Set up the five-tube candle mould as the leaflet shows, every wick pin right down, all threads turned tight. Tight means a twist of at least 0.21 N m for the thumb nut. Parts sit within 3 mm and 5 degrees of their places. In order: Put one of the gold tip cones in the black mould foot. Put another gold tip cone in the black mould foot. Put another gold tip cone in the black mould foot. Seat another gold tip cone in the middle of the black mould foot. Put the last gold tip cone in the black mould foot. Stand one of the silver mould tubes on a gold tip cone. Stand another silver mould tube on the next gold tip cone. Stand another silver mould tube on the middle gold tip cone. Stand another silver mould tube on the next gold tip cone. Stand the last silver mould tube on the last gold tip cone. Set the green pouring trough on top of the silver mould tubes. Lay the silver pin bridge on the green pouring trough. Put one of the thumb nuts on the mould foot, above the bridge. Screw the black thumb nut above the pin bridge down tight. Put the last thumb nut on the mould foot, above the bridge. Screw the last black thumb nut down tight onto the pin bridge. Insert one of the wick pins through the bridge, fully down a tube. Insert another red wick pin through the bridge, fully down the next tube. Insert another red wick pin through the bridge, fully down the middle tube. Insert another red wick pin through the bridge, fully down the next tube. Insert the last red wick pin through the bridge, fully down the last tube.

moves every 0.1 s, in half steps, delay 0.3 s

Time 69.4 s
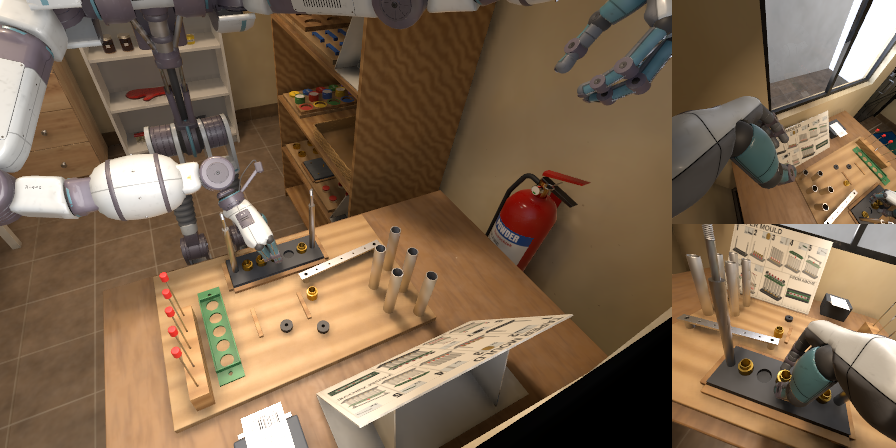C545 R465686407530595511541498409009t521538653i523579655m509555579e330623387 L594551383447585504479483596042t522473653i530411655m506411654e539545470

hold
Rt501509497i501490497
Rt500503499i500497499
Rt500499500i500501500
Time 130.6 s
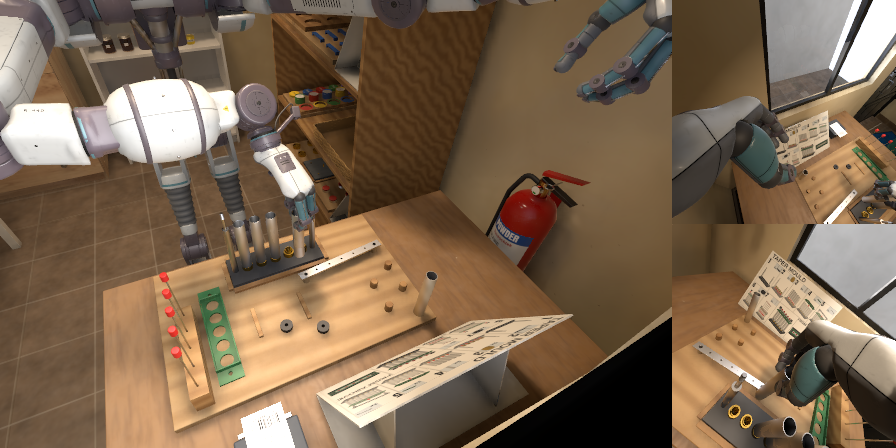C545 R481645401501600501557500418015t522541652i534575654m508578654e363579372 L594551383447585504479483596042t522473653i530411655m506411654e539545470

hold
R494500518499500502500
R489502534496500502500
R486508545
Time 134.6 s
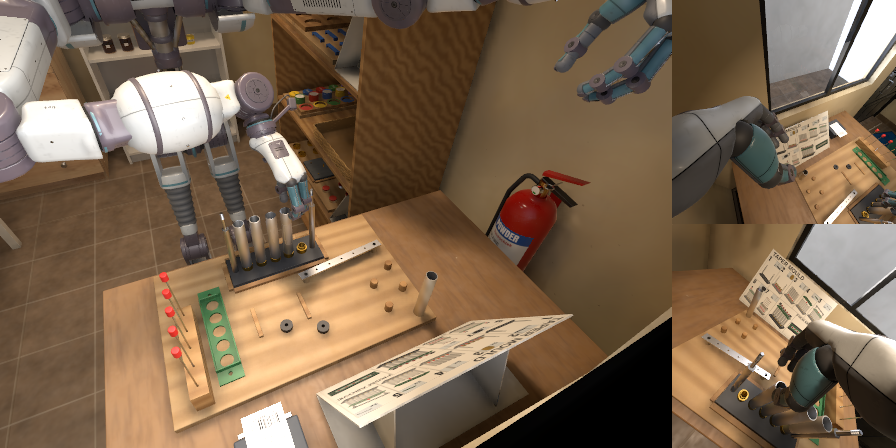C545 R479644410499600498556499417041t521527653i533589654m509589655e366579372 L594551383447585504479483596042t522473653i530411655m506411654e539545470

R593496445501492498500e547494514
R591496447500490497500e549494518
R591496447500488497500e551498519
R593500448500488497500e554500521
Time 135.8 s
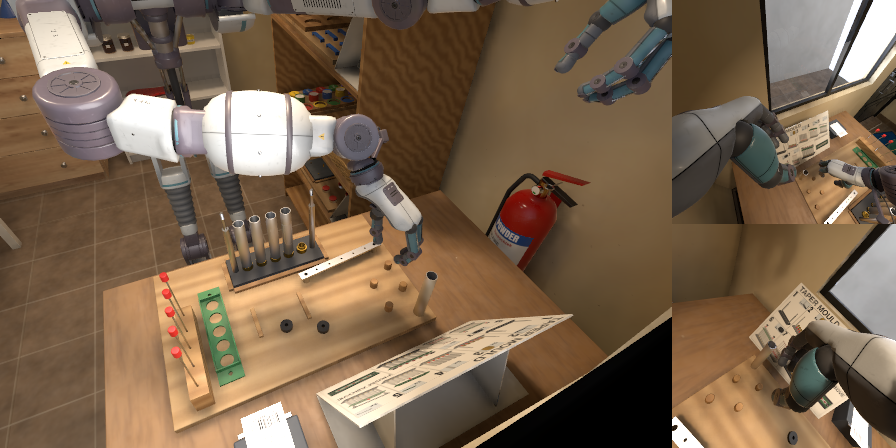C545 R537645377498600501574502433042t521527653i533589654m509590655e402576386 L594551383447585504479483596042t522473653i530411655m506411654e539546470

R555526474498490496500e561516559
R531520486498492496500
R513506493
hold
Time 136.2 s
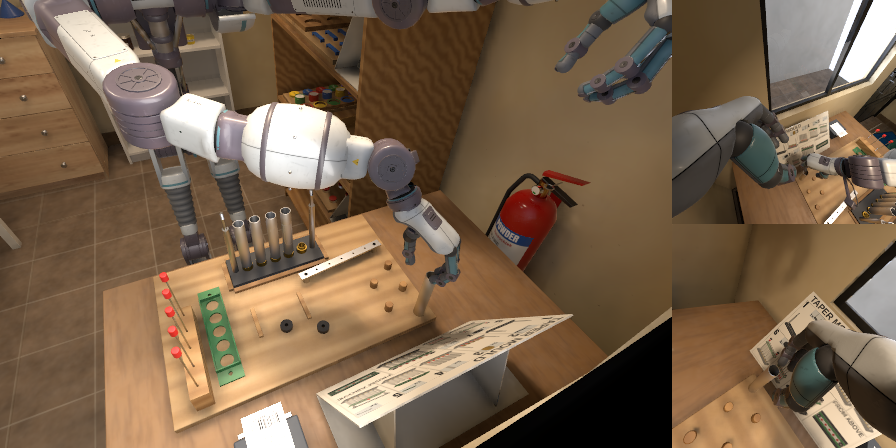C545 R554651369499600502579502439042t521527653i533589654m509590655e420580401 L594551383447585504479483596042t522473653i530411655m506411654e539545470

hold
hold
hold
hold
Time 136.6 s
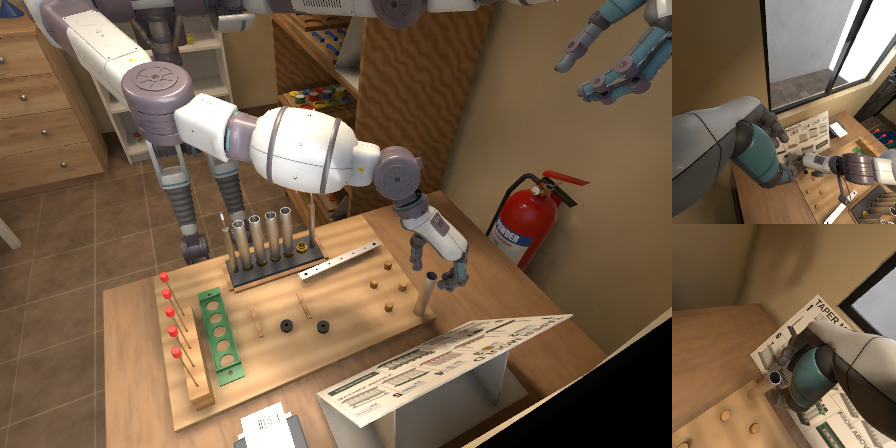C545 R557653368500600501581501441042t521527653i533589654m509590655e424581406 L594551383447585504479483596042t522473653i530411655m506411654e539545470

R502502501
hold
hold
hold
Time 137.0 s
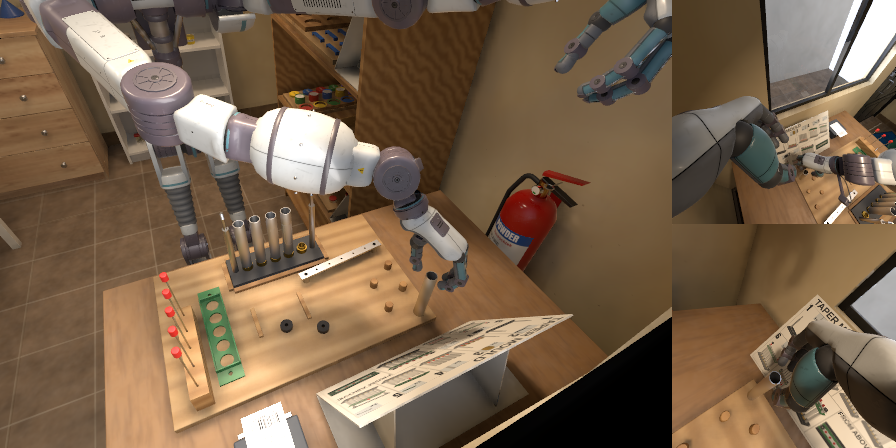C545 R557653368500600501581500441042t521527653i533589654m509590655e424581406 L594551383447585504479483596042t522473653i530411655m506411654e539545470

R504508508
R511518516502500501500
R509528514
R505530506t500503500i500499500m500498500
R500532500t500507500i500496500m500494500
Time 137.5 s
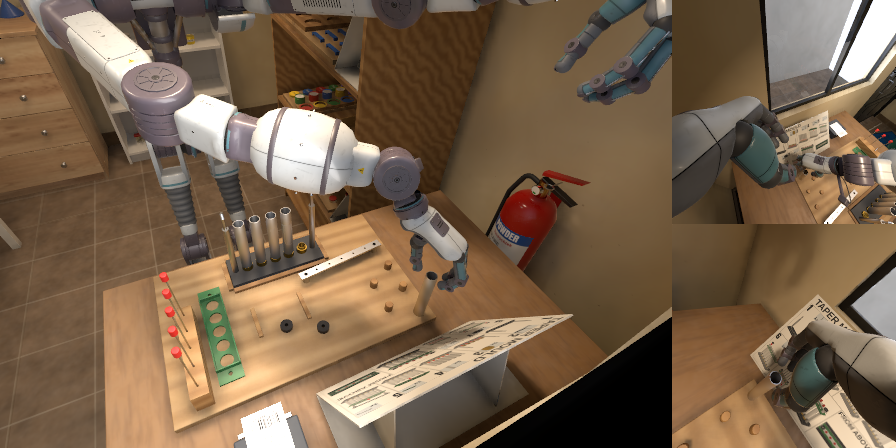C545 R557653368500600501581500441042t521527653i533589654m509590655e425582406 L594551383447585504479483596042t522473653i530411655m506411654e539545470

R498530499t500510500i500492500m500491500
R498518499t500511500i500490500m500490500
Rt500504500i500490500m500495500
Rt500503500i500496500m500494500
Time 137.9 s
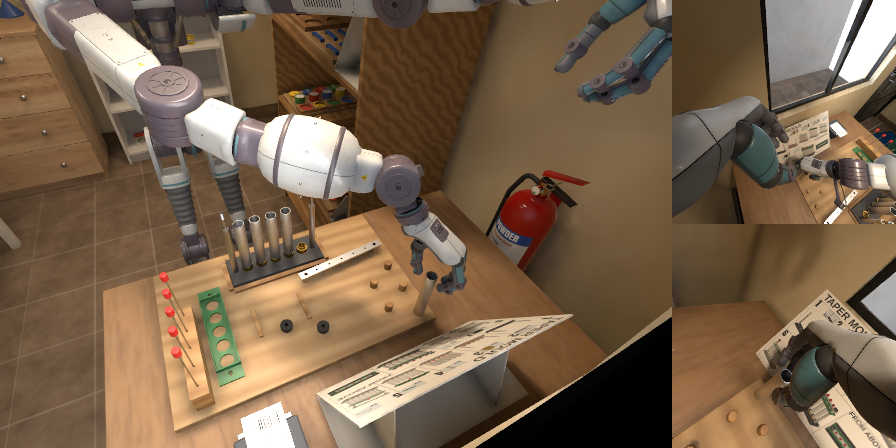C545 R559660370500600502581501441038t521529653i533587654m509587655e427585410 L594551383447585504479483596042t522473653i530411655m506411654e539545470

Rt501505498m500497498
Rt502520493i499494497m499491496
Rt503531489i498487496m499487494
Rt503530489i498486495m499486494
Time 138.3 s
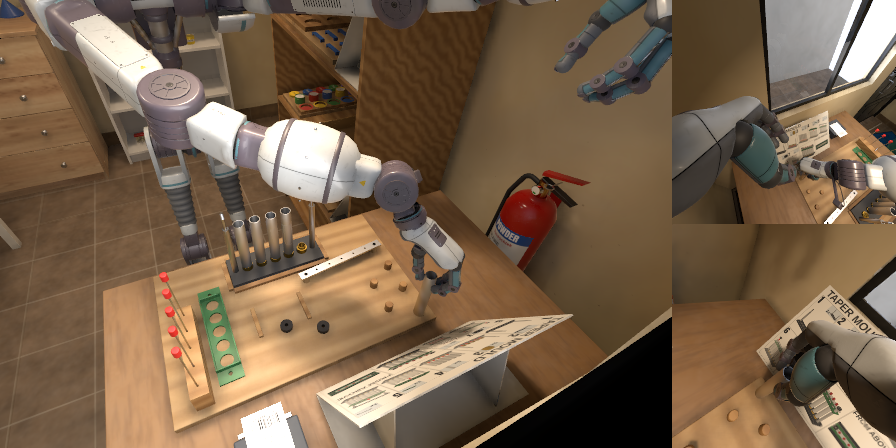C545 R558662370500600502581501441021t521536654i534578655m509579655e427586411 L594551383447585504479483596042t522473653i530411655m506411654e539545470

Rt503529489i498485495m499485494
Rt503529488i497484494m499484493
Rt503530488i497484494
hold
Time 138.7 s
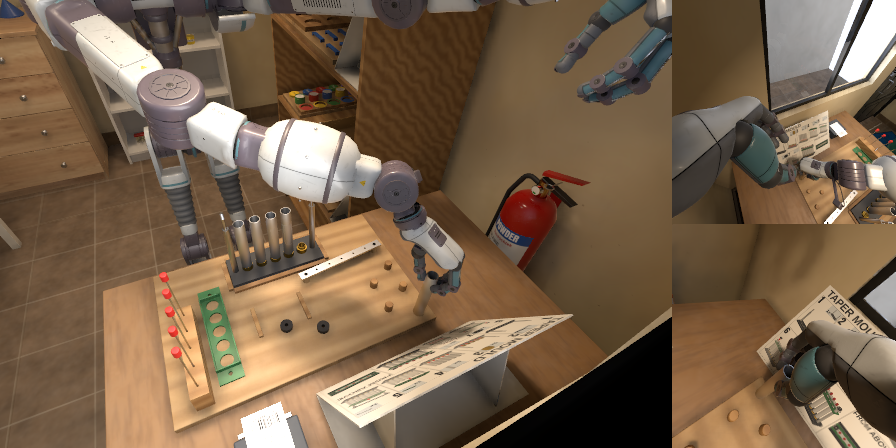C545 R558662370500600502581501441016t522541652i534578654m509578654e427586411 L594551383447585504479483596042t522473653i530411655m506411654e539545470

Ri498483494
hold
hold
Rt502528489i497485495m500485494
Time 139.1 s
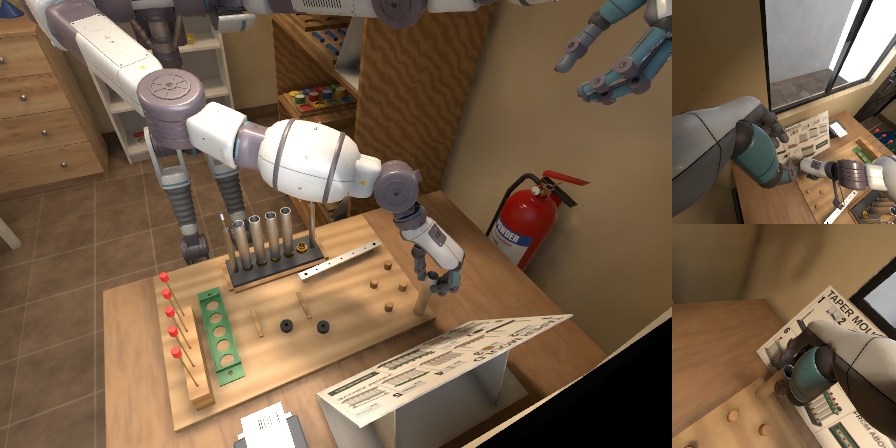C545 R558662370500600501581501441016t522541652i533578654m508577654e427586411 L594551383447585504479483596042t522473653i530411655m506411654e539545470

hold
Rt502527490m500486494
R499498502t502526490
Ri497486495m500487494
Rt502525491
Rm500487495
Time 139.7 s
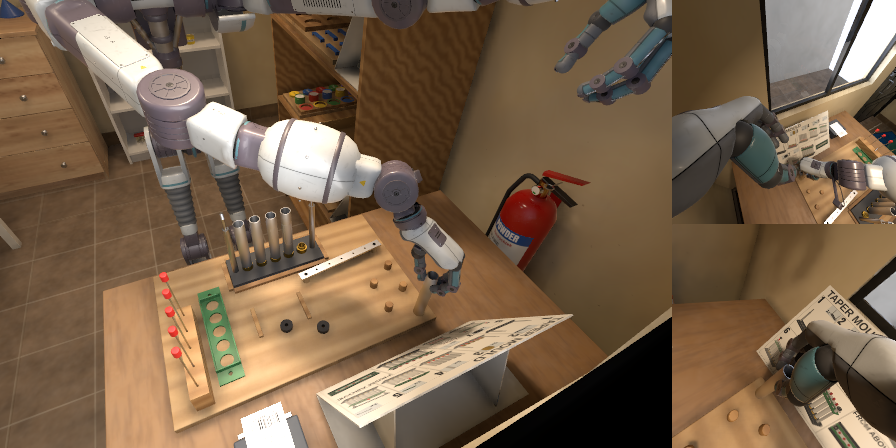C545 R558662370500600501581501441015t522541652i534578654m508577654e427586411 L594551383447585504479483596042t522473653i530411655m506411654e539545470

R500496500
R500480500
R498464499
R494462501500502500500
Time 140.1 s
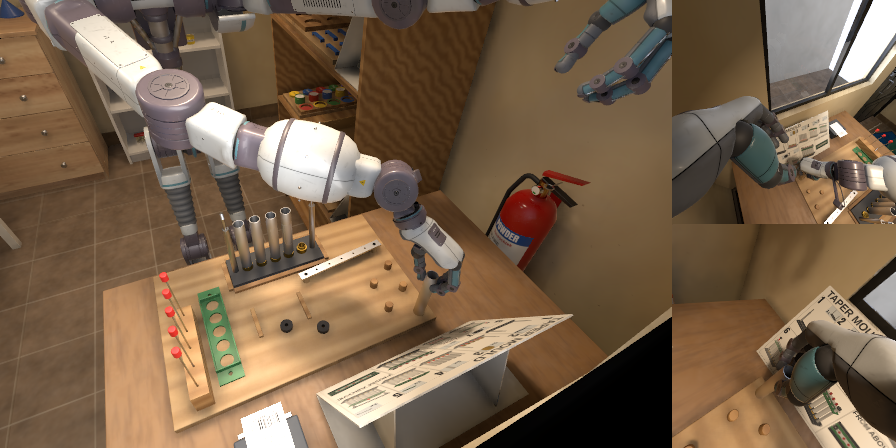C545 R558662370500600501581501441016t522541652i534578654m508577654e427586410 L594551383447585504479483596042t522473653i530411655m506411654e539545470

R485470503500506500500t502524492m500489495
R466474512502508501500e456480449
R442470516502508501500e431476429
R419468521500508500500t502523492i498487496e412478420
